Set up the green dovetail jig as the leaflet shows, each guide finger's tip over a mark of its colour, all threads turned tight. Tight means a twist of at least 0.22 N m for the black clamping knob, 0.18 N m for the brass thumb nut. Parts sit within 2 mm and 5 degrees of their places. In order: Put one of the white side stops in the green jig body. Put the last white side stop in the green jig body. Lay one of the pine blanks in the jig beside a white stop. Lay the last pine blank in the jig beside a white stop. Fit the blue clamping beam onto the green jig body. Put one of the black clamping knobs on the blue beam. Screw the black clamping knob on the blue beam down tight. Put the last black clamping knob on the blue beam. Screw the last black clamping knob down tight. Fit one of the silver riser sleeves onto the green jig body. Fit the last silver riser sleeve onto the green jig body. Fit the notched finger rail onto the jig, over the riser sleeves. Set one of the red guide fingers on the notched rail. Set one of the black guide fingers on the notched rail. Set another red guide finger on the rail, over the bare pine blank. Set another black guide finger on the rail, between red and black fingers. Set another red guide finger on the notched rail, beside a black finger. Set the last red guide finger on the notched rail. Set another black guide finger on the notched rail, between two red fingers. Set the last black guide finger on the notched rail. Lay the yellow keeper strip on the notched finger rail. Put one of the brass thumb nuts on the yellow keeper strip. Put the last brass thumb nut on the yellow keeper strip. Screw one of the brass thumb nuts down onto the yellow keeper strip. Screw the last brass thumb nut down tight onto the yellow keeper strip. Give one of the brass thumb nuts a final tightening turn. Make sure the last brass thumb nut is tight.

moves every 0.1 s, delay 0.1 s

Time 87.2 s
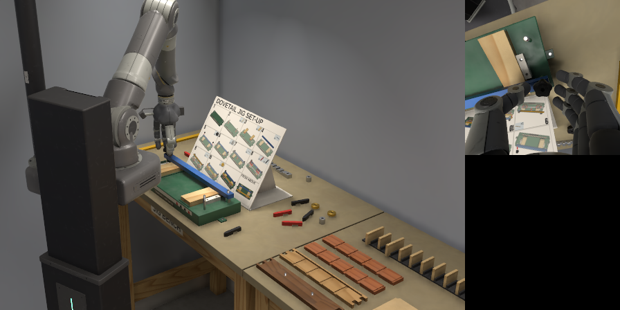C523 R442732808500600500461500592046t500464676i530534678m500534678r470534678e448594738

R500500500500448500500
R501500500500448500500
R501500500500449500500
R500500500500449500500
R500500500500448500500
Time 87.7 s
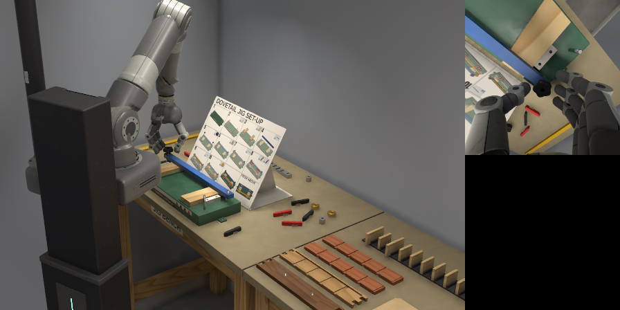C523 R442732808500600500401500516046t500464676i530534678m500534678r470534678e458597736

R500500500500448500500e517509497
R500501500500448500500
R500503500500449500500
R500503500500463500500
R500501500500484500500
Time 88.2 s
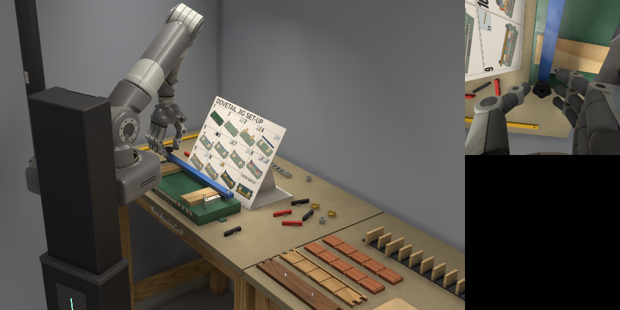C523 R442733808500600500431500427046t500464676i530534678m500534678r470534678e466602735

hold
hold
Rt500501500i500499500r500499500
Rt500505500i500491500m500491500r500495500
Ri500490500m500490500
Rt500505500i500495500m500496500r500495500
